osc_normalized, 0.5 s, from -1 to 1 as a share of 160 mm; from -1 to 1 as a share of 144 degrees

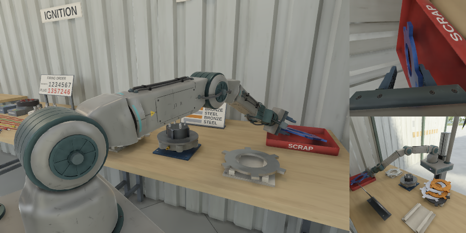R 954 -69 72, 83 -37 -41, -37 17 -91, 51. Base. Camera -12 -345 370, 66 71 -27, 73 -69 -2

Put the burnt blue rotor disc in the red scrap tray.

[-0.130, 0.054, -0.109, 0.038, 0.084, 0.002, -0.40, 0.000, 0.000, 0.000]
